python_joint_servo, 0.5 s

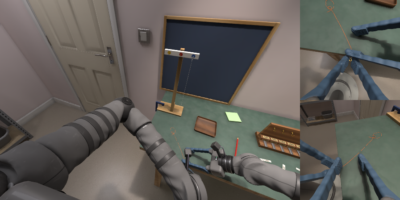R joints 52 63 -91 122 86 -21 151, 396 -89 22, 21 79 -58, 97 -22 7, 46. L joints 71 -1 -115 121 74 -121 -16, 343 -77 3, 56 -6 -83, -11 -99 0, 7. Camera 100 22 633, 71 19 -68, 26 -97 0
right.servo_j([0.904, 1.101, -1.596, 2.131, 1.493, -0.361, 2.632])
right.gripper.move(0.046)
left.servo_j([1.247, -0.010, -2.014, 2.103, 1.285, -2.111, -0.281])
left.gripper.move(0.007)

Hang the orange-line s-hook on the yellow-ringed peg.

right.servo_j([0.915, 1.184, -1.592, 2.164, 1.583, -0.357, 2.551])
left.servo_j([1.278, -0.010, -1.992, 2.137, 1.336, -2.142, -0.243])
